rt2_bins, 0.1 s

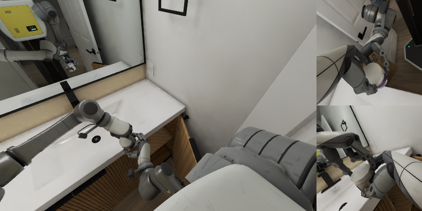R 468 -163 507, 89 26 -37, 37 -89 27, 61, tips 12 12 134, 26 89 135, 8 88 134, -11 47 60. L 474 -157 538, 7 -18 -98, 80 59 -5, 41, tips 12 -9 134, 16 -87 135, 7 -47 70, -11 -45 62. Camera 117 -53 1101, 54 -46 -70, -65 -76 0

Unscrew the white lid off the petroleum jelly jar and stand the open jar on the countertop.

0 128 128 128 128 128 128 142 128 129 127 128 128 128 128 128 128 128 128 128 128 128 128 128 131 141 188 128 126 128 128 131 128 128 128 132 128 129 132
